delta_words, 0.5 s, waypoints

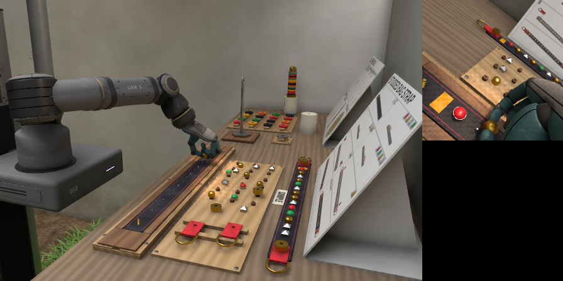R -13 333 955, 0 97 22, 96 7 -28, 5, tips 15 26 90, 16 49 91, 6 37 56. Base. Camera 1140, 0 28 96, 100 -1 0

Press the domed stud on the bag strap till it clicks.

R left 1 down 2 away 2 tipnear 13 cw 2 close 5t500503499i500497499m500500500 B500500500
